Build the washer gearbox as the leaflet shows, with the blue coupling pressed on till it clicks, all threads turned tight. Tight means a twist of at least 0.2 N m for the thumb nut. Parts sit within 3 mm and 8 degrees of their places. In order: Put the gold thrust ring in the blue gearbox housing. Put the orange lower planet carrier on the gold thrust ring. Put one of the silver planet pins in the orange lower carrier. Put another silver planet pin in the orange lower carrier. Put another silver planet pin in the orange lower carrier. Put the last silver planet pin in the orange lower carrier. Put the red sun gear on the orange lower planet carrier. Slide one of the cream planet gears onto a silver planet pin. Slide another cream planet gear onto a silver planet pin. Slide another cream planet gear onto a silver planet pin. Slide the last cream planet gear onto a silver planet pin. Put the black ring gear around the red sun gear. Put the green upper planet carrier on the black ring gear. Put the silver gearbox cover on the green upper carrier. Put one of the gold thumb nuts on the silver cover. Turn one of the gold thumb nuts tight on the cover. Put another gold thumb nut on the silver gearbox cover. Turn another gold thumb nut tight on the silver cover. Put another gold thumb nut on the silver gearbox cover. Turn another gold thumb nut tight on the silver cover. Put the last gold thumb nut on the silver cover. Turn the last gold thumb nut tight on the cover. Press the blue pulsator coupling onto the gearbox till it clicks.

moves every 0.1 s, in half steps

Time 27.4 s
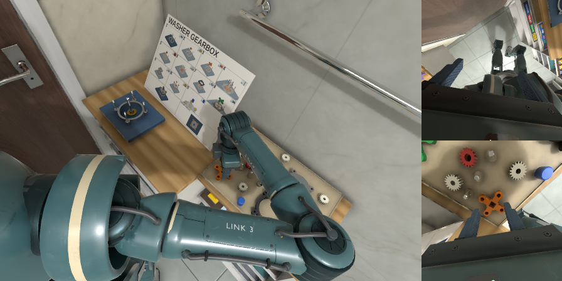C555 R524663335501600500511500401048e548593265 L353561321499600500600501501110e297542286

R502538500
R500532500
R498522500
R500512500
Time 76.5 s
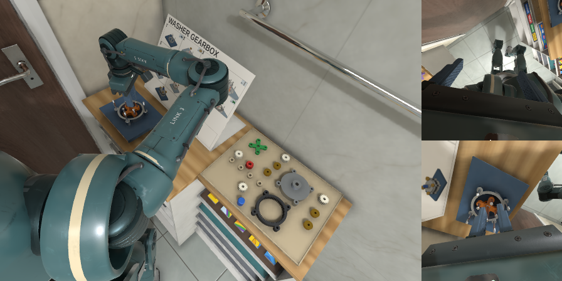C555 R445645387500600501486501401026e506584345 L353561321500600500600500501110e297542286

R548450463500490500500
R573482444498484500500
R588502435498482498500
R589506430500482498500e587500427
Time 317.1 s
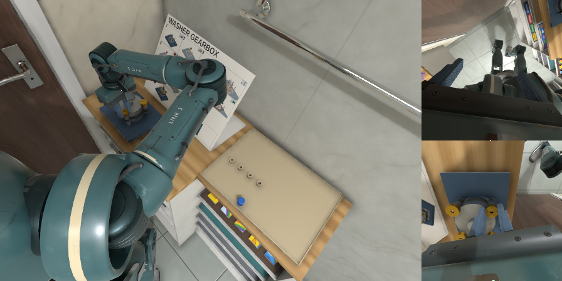C555 R439653379500600501438501422023e505584345 L353561321499600500600501501110e297542286

R500500500500614500500
R500500500500614500500
R500500500500614502500
R502500500500614502500
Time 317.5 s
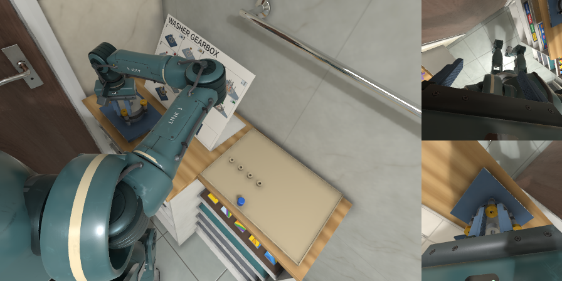C555 R439653379500600501400500494023e505585346 L353561321500600500600500501110e297542286

R502500500500616502500
R500500500500614502500
R500498500500614502500e498490500
R500498500500614502500
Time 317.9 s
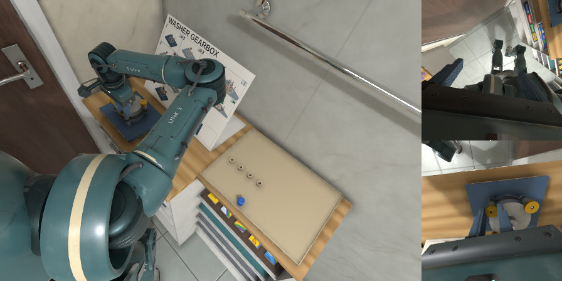C555 R439653379501600501429500570023e505584346 L353561321499600500600501501110e297542286

R500498500500614502500
R500498500500616502500
R500498500502606502500
R500498500502568502500
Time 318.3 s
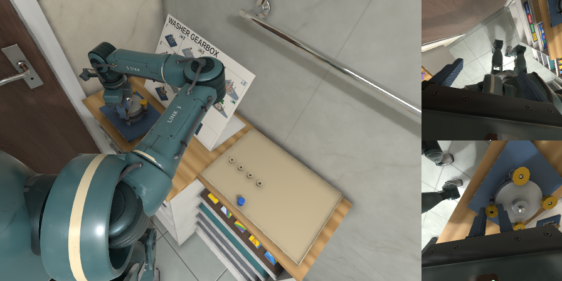C555 R439653379501600500503500600023e504584346 L353561321499600500600501501110e297542286

hold
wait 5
R500496500
hold
hold
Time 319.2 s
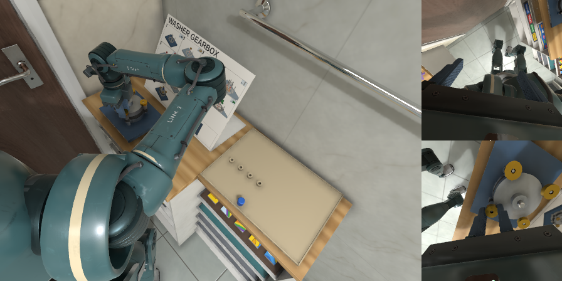C555 R439653379500600501513499599023e505584346 L353561321499600500600501501110e297542286

R500496500500500500510
R500496500500500500509
hold
hold
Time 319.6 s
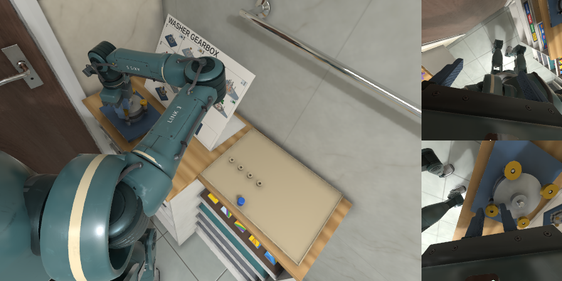C555 R439652379500600500513499599032e505583346 L353561321499600500600501501110e297542286

R502502500502476500500
R502502500500432500500
R500500500500398500500
R498500500500386500500
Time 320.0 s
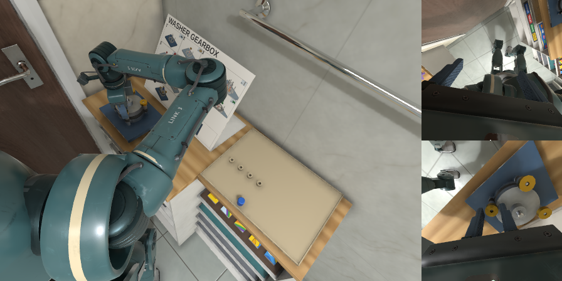C555 R439652379500600501461499592032e505584345 L353561321499600500600501501110e297542286

R500500500500386498500e500498500
R500500500502386498500
R500500500502388500500
R500500500500384500500
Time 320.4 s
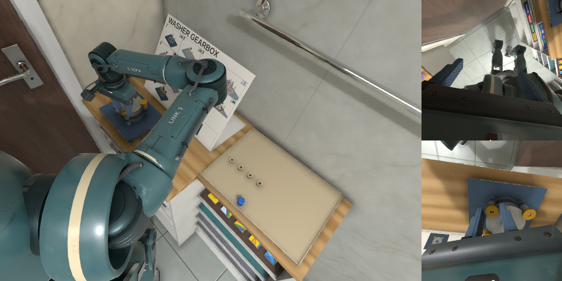C555 R439652379500600501406500533032e505584345 L353561321500600500600500501110e297542286

R500500500500386498500
R500500500500386498500e500500500
R500500498500386500500
R500500500500386500500
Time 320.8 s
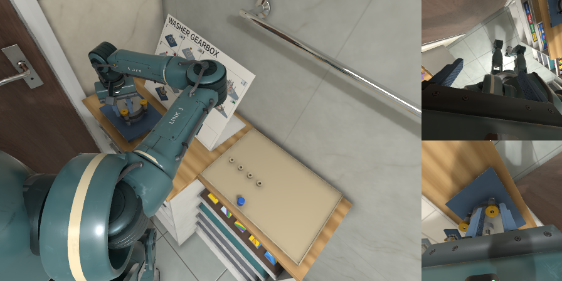C555 R439652379500600501412500452032e505585345 L353561321500600500600500501110e297542286

R500500500500384500500
R500500500500386498500e500498500
R500500500500388498500
R498500500500386500500
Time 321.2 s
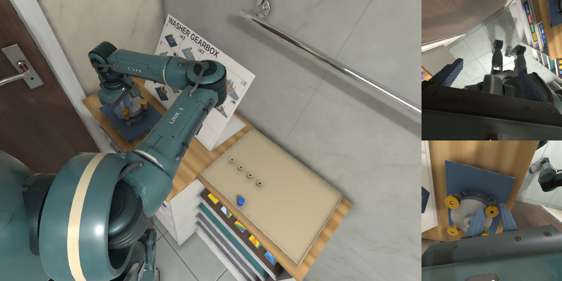C555 R439652379500600501476501403032e505585345 L353561321500600500600500501110e297541286

R500500500500386500500
R500500500500386500500
R500500500500386500500e498494500
R500500500500386500500
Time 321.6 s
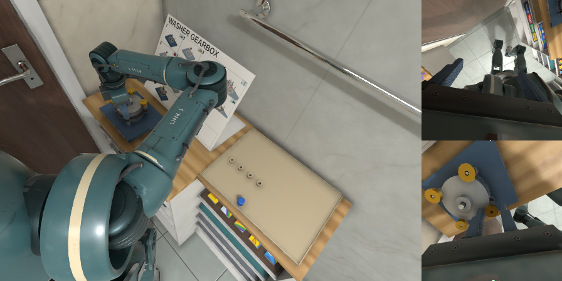C555 R439652379500600500556501417032e505586345 L353561321499600500600501501110e297542286

R500498500502386500500
R500500500502384498500
R500500500500386498500
R500500500500386498500
